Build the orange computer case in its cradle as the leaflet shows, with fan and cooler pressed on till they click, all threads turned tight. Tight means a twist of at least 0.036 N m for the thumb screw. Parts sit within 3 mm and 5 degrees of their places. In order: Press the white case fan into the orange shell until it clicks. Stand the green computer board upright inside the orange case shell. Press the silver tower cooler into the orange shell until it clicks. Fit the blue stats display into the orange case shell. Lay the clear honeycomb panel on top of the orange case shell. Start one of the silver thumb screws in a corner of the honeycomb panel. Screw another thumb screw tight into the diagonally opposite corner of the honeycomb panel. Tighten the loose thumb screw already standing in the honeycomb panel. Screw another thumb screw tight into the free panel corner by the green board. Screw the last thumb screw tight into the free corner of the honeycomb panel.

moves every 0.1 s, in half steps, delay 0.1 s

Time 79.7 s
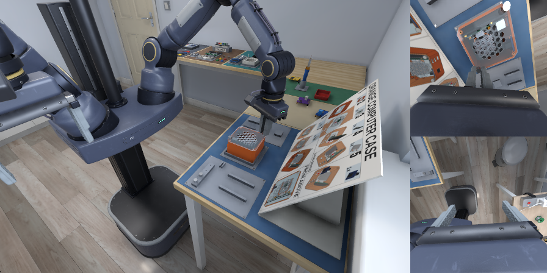C539 R436557309500600500438500421110e375474351 L551604383500600500466500594011e519501438

L498504501500624500500
L499504502500612500500
L499504502500590500510
L499502502500550500505
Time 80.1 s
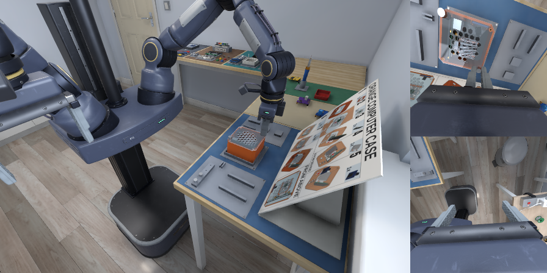C539 R436557309500600500438500421110e375474351 L551604383500600500548500588011e522504442

L499500502498508501500
L499500502500450500500
L499498502500406500500
L498498501500382500500
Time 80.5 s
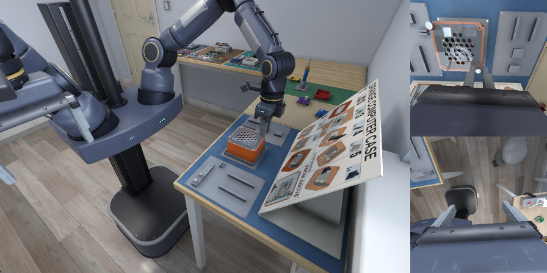C539 R436557309500600500438500421110e375474351 L551605383500600500555500584016e522504443

L498498501500378500500
L498498501500378500500
L499498502500378500500
L499498502500378500500
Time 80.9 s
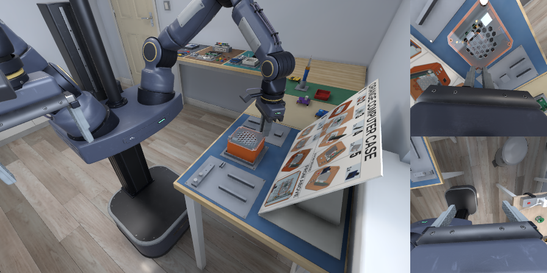C539 R436557309500600500438500421110e375474351 L551605383500600500474500596016e519501438

L498498501500376500500
L498500501500380500500
L498500501500380500500
L499498502500380500500
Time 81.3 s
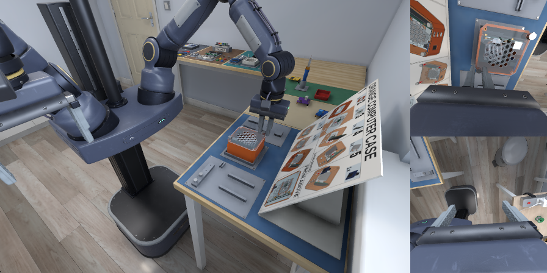C539 R436557309500600500438500421110e375474351 L551605383500600500409500542016e515498433

L499498502500378500500
L499498502500378500500
L498500501500376500500
L498500501500380500500
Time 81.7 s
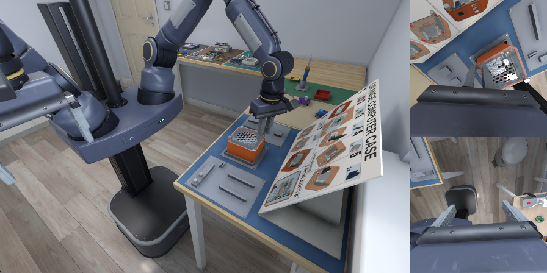C539 R436557309500600500438500421110e375474351 L551605383500600500409500459016e510495427

L498500501500380500500
L501498502500378500500
L501498502500376500500
L499498502500376500500
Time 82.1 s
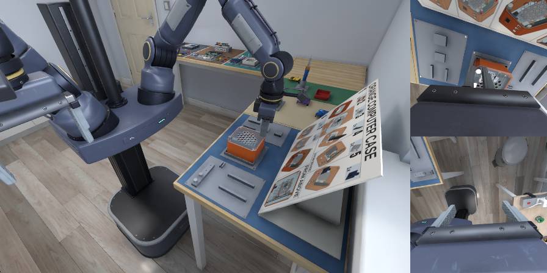C539 R436557309500600500438500421110e375474351 L551605383500600500471500404016e505494421

L498500501500380500500
L498498501500378500500
L499498502500380500500
L499498502500378500500e471510459
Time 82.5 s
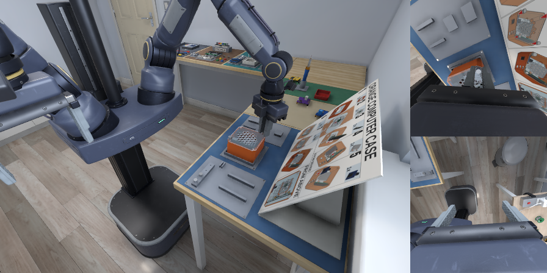C539 R436557309500600500438500421110e375474351 L551605383500600500554500416016e500495413

L499500502500380500500
L500500500500380500500
L501500502499378498500
L499498502499380498500
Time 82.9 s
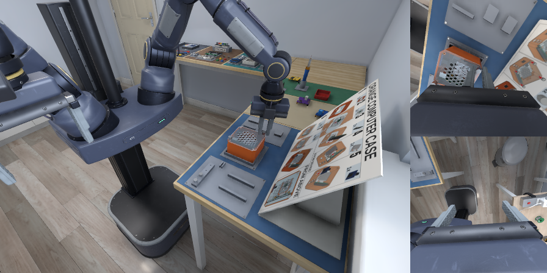C539 R436557309500600500438500421110e375474351 L551605383499600500599501488016e494497405

L497498503500376500500
L499500502500380500500
L501500502500386500492
L500498500500418500500
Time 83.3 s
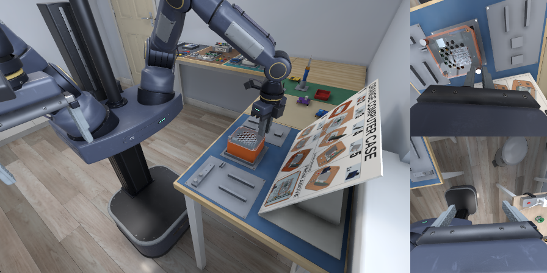C539 R436557309500600500438500421110e375474351 L551605383500600500574500568016e489500398

L498498501500456500500
L499500502500484500500
hold
hold
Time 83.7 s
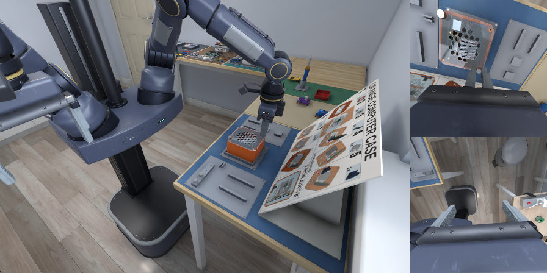C539 R436557309500600500438500421110e375474351 L551605383500600500541500591011e486503394

hold
hold
L501500502500516500490
L499500502500540500500
L499500502500576500500
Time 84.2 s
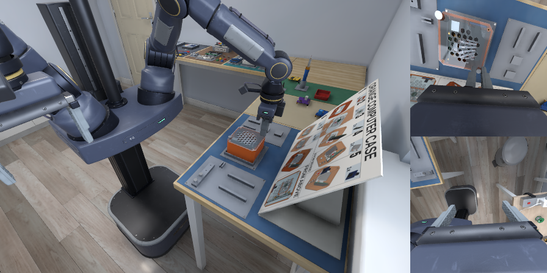C539 R436557309500600500438500421110e375474351 L551605383500600500548500588010e487503395

L499500502500604500500
L499500502498620501500
L499500502498622501500
L499500502500624500500
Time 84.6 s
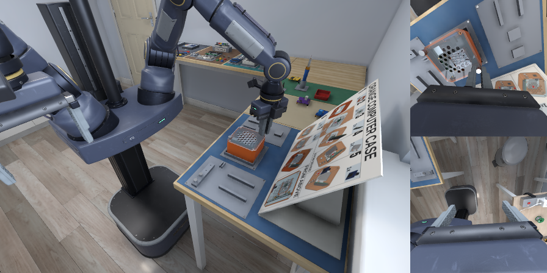C539 R436557309500600500438500421110e375474351 L551605383500600500595500533010e491499400

L499500502500624500500
L499500502500624500500
L501500502500622500500
L501500502500622500500
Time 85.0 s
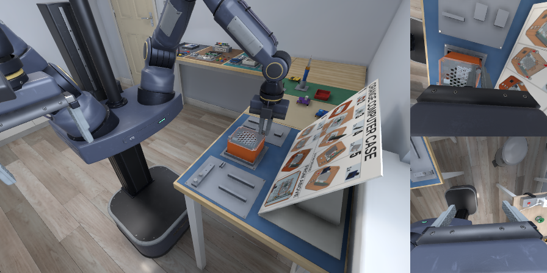C539 R436557309500600500438500421110e375474351 L551605383500600500586500449010e496496409

L501500502500624500500
L501500502500626500500
L501500502501624502500e526500530
L501500502501624502500
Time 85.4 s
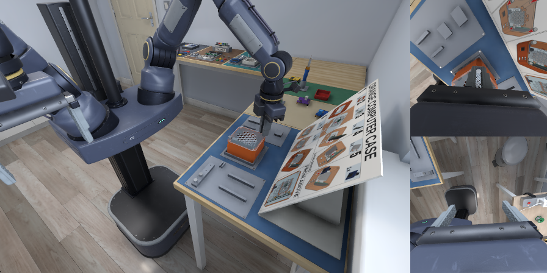C539 R436557309500600500438500421110e375474351 L551605383500600500515500401010e502494416

L499500502500624500500
L499500502500624500500
L499500502500624500500
L501500502500624500500
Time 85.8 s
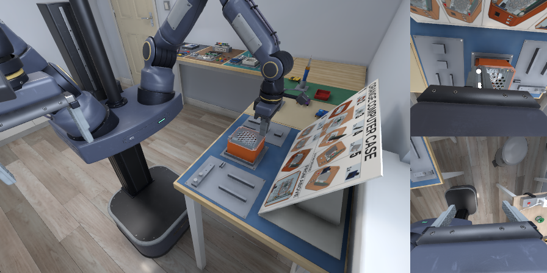C539 R436557309500600500438500421110e375474351 L551605383500600500434500425010e507495423

L500500500500624500500
L500500500500624500500
L498500501500624500500
L498500501500624500500
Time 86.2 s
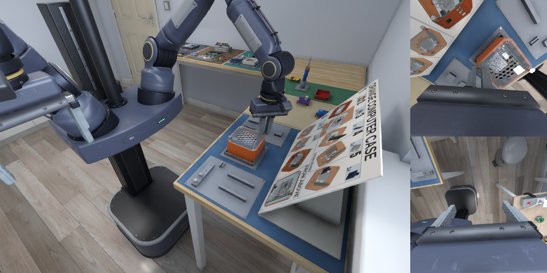C539 R436557309500600500438500421110e375474351 L551605383500600500400500504010e512496430

L498500501500622500500
L498500501500624500500
L499500502500626500500
L499500502500624500500
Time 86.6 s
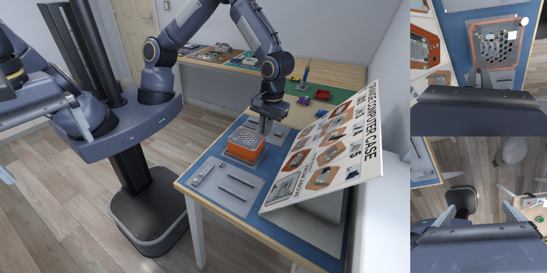C539 R436557309500600500438500421110e375474351 L551605383500600500439500579010e517499436

L499500502500622500500
L498500501500624500500
L498500501500622500500
L498500501500608500500
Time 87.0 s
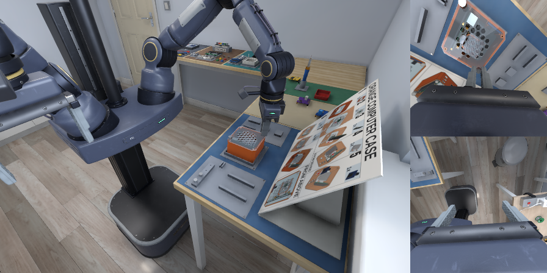C539 R436557309500600500438500421110e375474351 L551605383500600500521500598010e521502441

L499500502500590500510
L499500502500548500506
L499498502500504500500
L498500501500448500500
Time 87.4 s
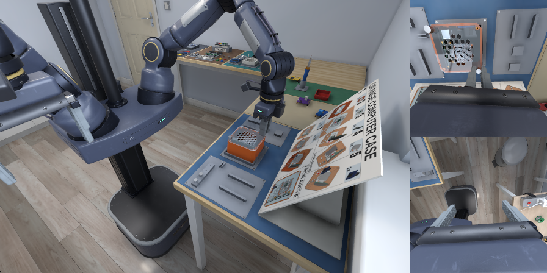C539 R436557309500600500438500421110e375474351 L551605383500600500566500575011e523505444

L498498501500406500500
L500498500500382500500
L500498500500380500500
L500498500500378500500
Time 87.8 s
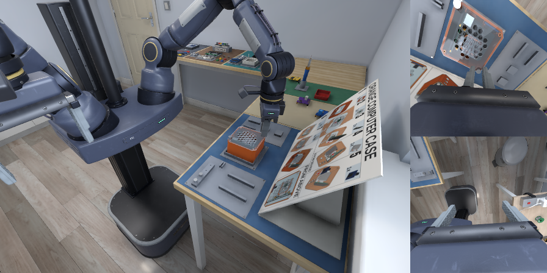C539 R436557309500600500438500421110e375474351 L551605383500600500506500600016e521503441

L499498502500378500500
L499498502500376500500
L498498501500380500500
L498498501500380500500
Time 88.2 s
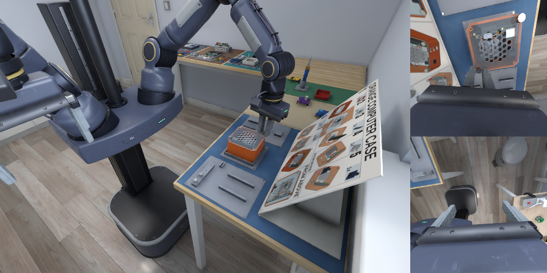C539 R436557309500600500438500421110e375474351 L551605383500600500428500569016e517499436

L498498501500378500500
L499500502500378500500
L499500502500380500500
L499498502500376500500
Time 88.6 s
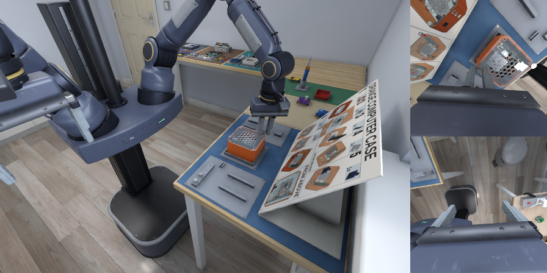C539 R436557309500600500438500421110e375474351 L551605383500600500400500491016e513497431

L498498501500378500500
L498498501500378500500
L498500501500378500500
L499498502500376500500e472498460
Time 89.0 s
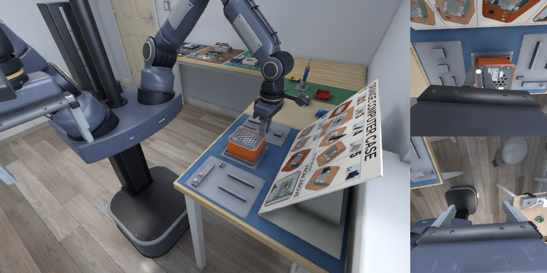C539 R436557309500600500438500421110e375474351 L551605383500600500443500418016e508495424

L499498502500380500500
L499498502500378500500
L499500502500376500500
L500500500500378500500
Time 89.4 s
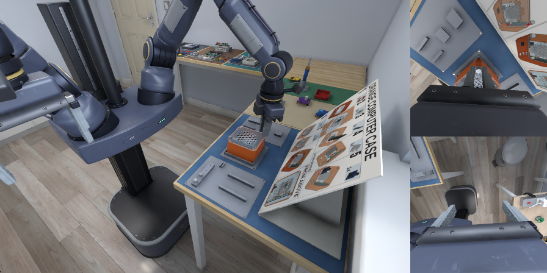C539 R436557309500600500438500421110e375474351 L551605383500600500526500403016e502494417

L500498500500380500500
L498498501500378500500
L499498502500380500500
L499500502500380500500
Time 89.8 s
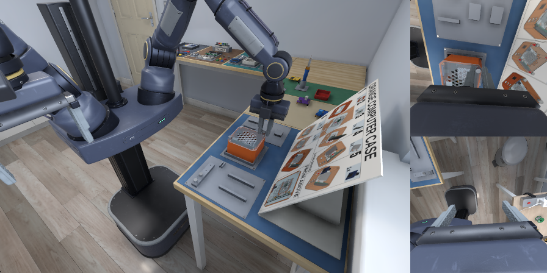C539 R436557309500600500438500421110e375474351 L551605383500600500590500457016e497496409

L499500502500380500500
L499500502500378500500
L499498502500378500500
L501498502500380500500
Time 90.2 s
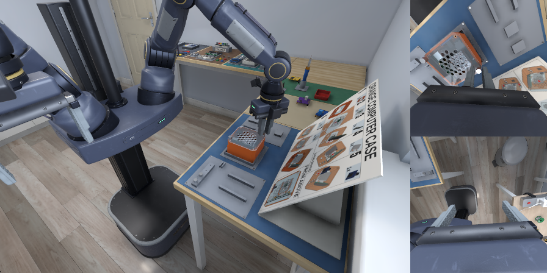C539 R436557309500600500438500421110e375474351 L551605383499600500592501540016e492498402

L499498502500382500491
L498500501499418498500
L499500502500454500500
L501500502500482500500
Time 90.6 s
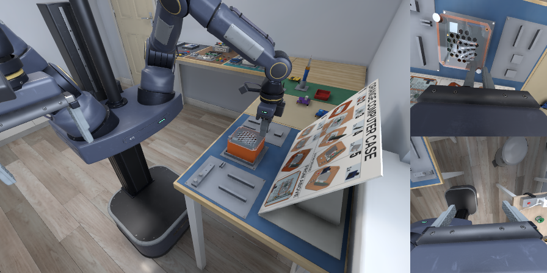C539 R436557309500600500438500421110e375474351 L551605383500600500545500589013e487502395

L501498502
hold
hold
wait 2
L501498502500518500500
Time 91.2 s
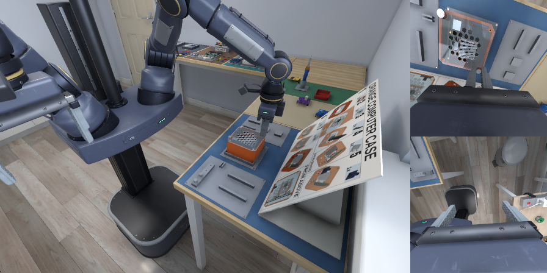C539 R436557309500600500438500421110e375474351 L551605383500600500541500591011e487502395

L501498502500540500500
L501498502500576500500
L499498502499606498500
L499498502499620498500
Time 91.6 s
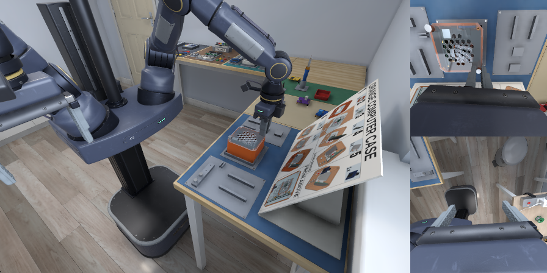C539 R436557309500600500438500421110e375474351 L551605383500600500572500570011e488501397

L499498502500624500500
L501500502501622502500
L499498502500624500500
L498498501498626501500
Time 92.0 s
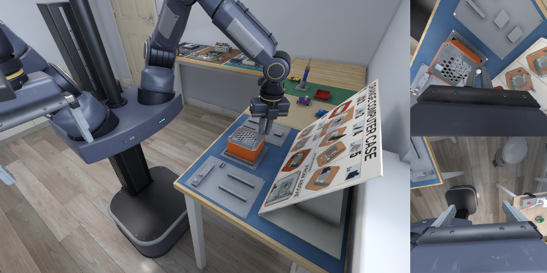C539 R436557309500600500438500421110e375474351 L551605383500600501600500491011e494497405

L498498501498626501500e527492534
L501500502500622500500
L499498502500622500500
L499498502500624500500
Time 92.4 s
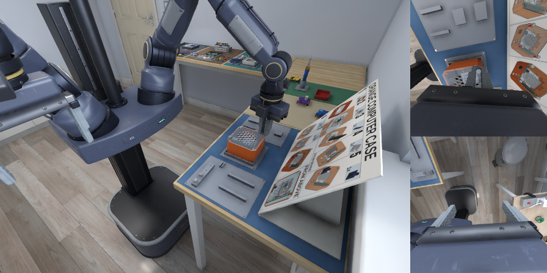C539 R436557309500600500438500421110e375474351 L551605383500600500556500417011e499495412

L499498502500624500500
L499498502500622500500
L499498502500622500500
L498498501500622500500
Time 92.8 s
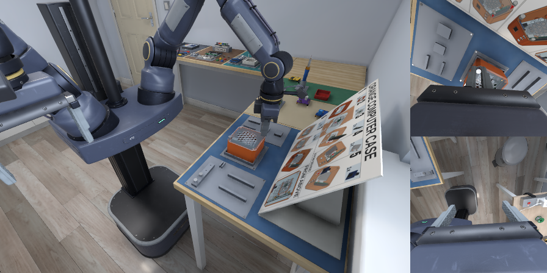C539 R436557309500600500438500421110e375474351 L551605383500600500472500404011e504494420

L498498501500624500500
L500498500500624500500
L501498502500622500500
L499498502500624500500
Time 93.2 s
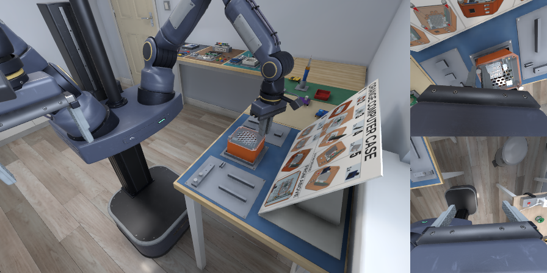C539 R436557309500600500438500421110e375474351 L551605383500600500408500461011e510495427

L499498502500622500500
L499498502500624500500
L500500500500624500500
L498498501500626500500
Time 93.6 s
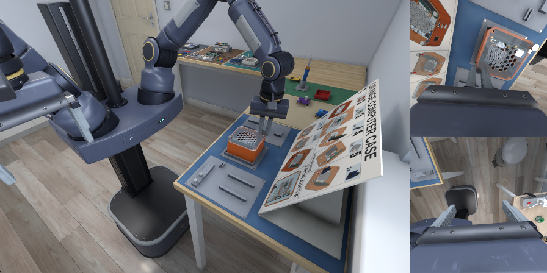C539 R436557309500600500438500421110e375474351 L551605383500600500411500545011e514498433

L498498501500626500500
L498500501500626500500
L499500502498622501500
L499500502498622501500
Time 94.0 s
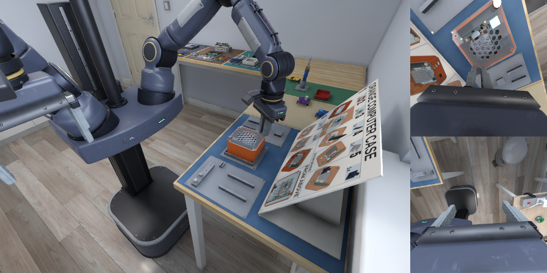C539 R436557309500600500438500421110e375474351 L551605383500600500478500598011e519501438

L498498501500620500500
L498498501500610500500
L498498501500590500510
L501498502500550500505
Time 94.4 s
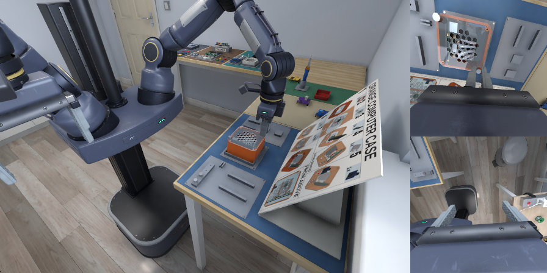C539 R436557309500600500438500421110e375474351 L551605383500600500555500583011e522504443

L501498502500504500500
L498498501500448500500
L498500501500404500500
L498500501500382500500
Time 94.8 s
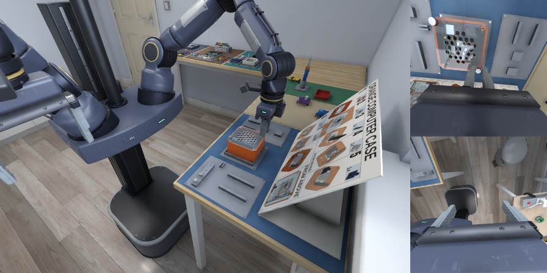C539 R436557309500600500438500421110e375474351 L551605383500600500546500589016e523505443

L499498502500380500500
L498496501500380500500
L498498501500380500500
L498500501500376500500
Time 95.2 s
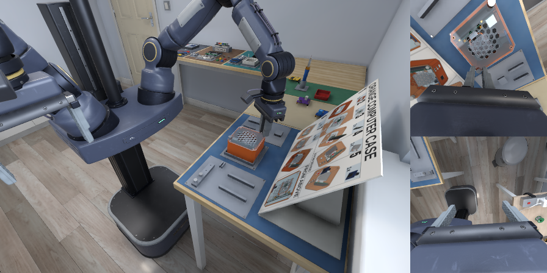C539 R436557309500600500438500421110e375474351 L551605383499600500464500593016e519501439

L499500502500378500500
L499498502500378500500
L498498501500378500500
L498498501500376500500
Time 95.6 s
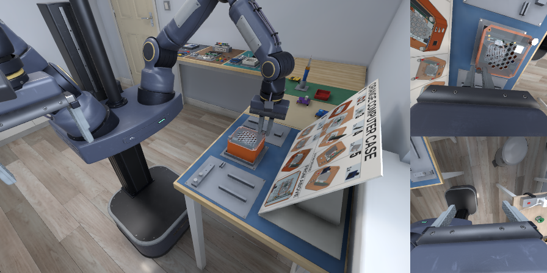C539 R436557309500600500438500421110e375474351 L551605383500600500406500533016e515498434

L498498501500378500500
L499498502500380500500
L499498502500378500500
L501500502500378500500
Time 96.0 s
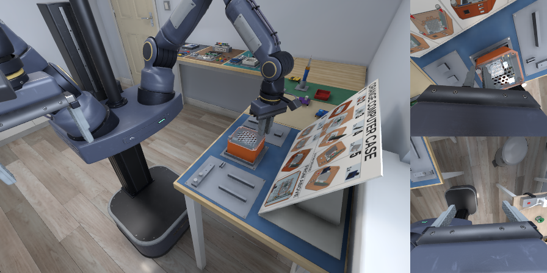C539 R436557309500600500438500421110e375474351 L551605383500600500414500449016e510496428

L500500500500380500500
L498498501500380500500
L498498501500378500500
L499498502500380500500e472502460
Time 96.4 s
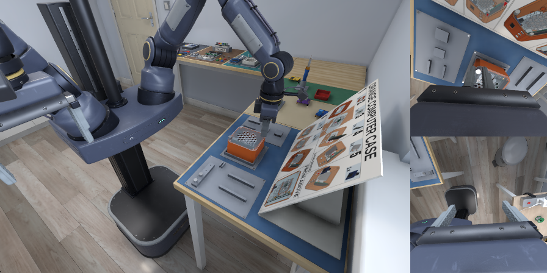C539 R436557309500600500438500421110e375474351 L551605383500600500482500402016e505495421

L499500502498376501500
L499498502498378501500
L499498502500378500500
L498498501500378500500
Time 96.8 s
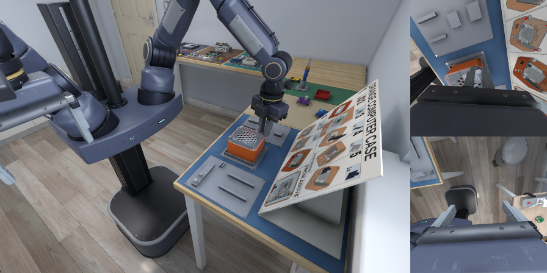C539 R436557309500600500438500421110e375474351 L551605383500600500563500423016e500495414

L498500501500378500500
L499500502500380500500
L501500502500378500500
L501498502500380500500
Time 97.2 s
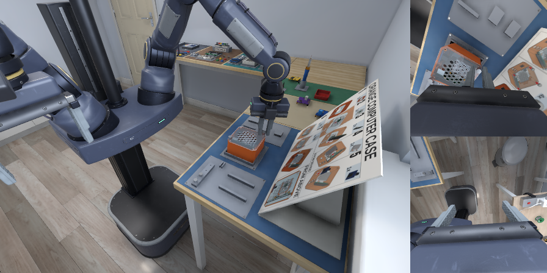C539 R436557309500600500438500421110e375474351 L551605383500600500600500498016e494497406

L499498502500378500500
L499498502500378500500
L499500502500386500492
L498500501500418500500
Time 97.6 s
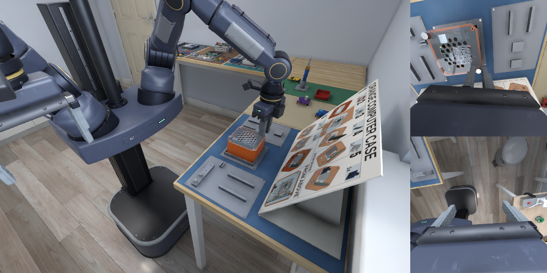C539 R436557309500600500438500421110e375474351 L551605383500600500566500575016e489500398

L499500502500454500500
L499498502500482500500
hold
hold
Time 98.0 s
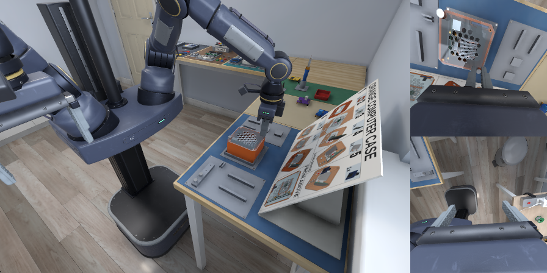C539 R436557309500600500438500421110e375474351 L551605383500600500541500591011e487503395

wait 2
L501498502500518500500
L501498502500540500500
L501498502500576500500
L499498502500604500500
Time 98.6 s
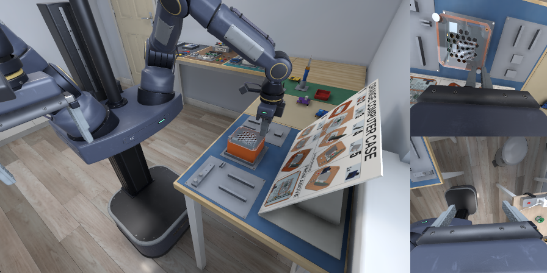C539 R436557309500600500438500421110e375474351 L551605383500600500552500585011e488502396

L499498502498622501500
L499498502498624501500
L500498500500624500500
L498498501500624500500
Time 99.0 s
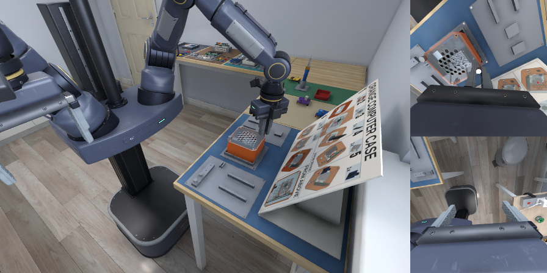C539 R436557309500600500438500421110e375474351 L551605383500600500597500523011e492498403

L498498501498626501500
L499498502498624501500
L499498502500624500500
L501498502500622500500
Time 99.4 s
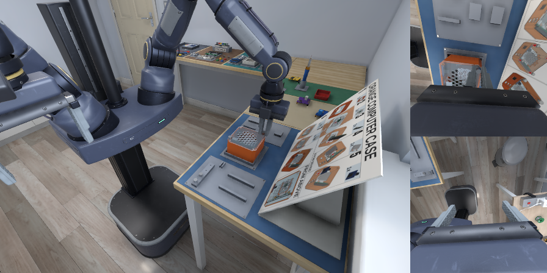C539 R436557309500600500438500421110e375474351 L551605383500600500579500439011e498495411

L500498500500624500500e526498530
L499498502500626500500
L498498501500624500500
L499498502500624500500
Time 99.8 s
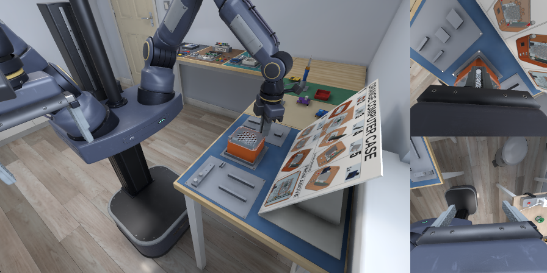C539 R436557309500600500438500421110e375474351 L551605383500600500504500400011e503494418

L499498502500622500500
L499498502500626500500
L498498501500626500500
L498498501500624500500
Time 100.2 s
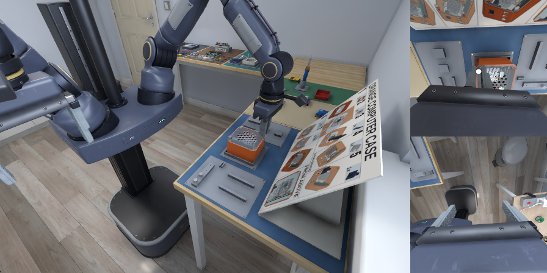C539 R436557309500600500438500421110e375474351 L551605383500600500426500433011e508495425

L501498502501624502500
L501498502501622502500
L499498502500626500500
L498498501499624498500
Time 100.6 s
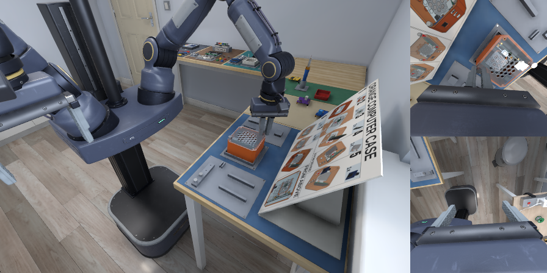C539 R436557309500600500438500421110e375474351 L551605383500600500401499514011e514497431

L498498501500622500500
L498500501500622500500
L499500502498622501500
L499500502500626500500
